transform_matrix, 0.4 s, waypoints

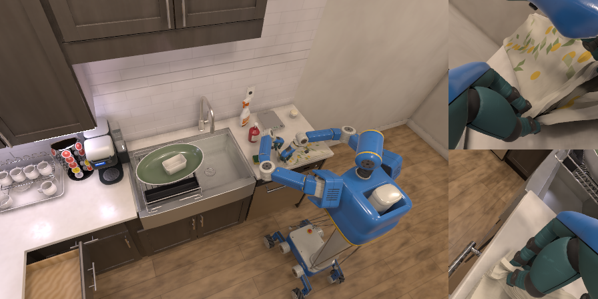R 487 140 962, -1 -10 -100, 6 99 -10, 0, tips 14 32 124, 22 47 124, 4 47 126. L 605 132 967, 0 -9 -100, -1 100 -9, 1, tips 16 -35 125, 21 -51 126, 6 -50 125. Base. Camera -391 1103 2475, 57 -30 -77, -39 -92 7
right matrix: -0.998 0.058 -0.009 0.487 0.058 0.993 -0.098 0.140 0.003 -0.098 -0.995 0.962; gripper: 0.000; thumb: 0.014 0.032 0.124; index: 0.022 0.047 0.124; middle: 0.004 0.047 0.126
left matrix: -1.000 -0.010 0.002 0.605 -0.011 0.996 -0.091 0.132 -0.001 -0.091 -0.996 0.967; gripper: 0.001; thumb: 0.016 -0.035 0.125; index: 0.021 -0.051 0.126; middle: 0.006 -0.050 0.125
base: 0.000 0.000 0.000

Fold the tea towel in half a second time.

right matrix: -0.998 0.056 -0.008 0.489 0.057 0.988 -0.141 0.162 -0.001 -0.141 -0.990 0.946; thumb: 0.020 0.072 0.105; index: 0.017 0.023 0.110; middle: 0.006 0.034 0.118
left matrix: -1.000 -0.011 0.002 0.606 -0.011 0.996 -0.092 0.146 -0.001 -0.092 -0.996 0.968; gripper: 0.000; thumb: 0.020 -0.077 0.103; index: 0.018 -0.024 0.112; middle: 0.005 -0.038 0.118
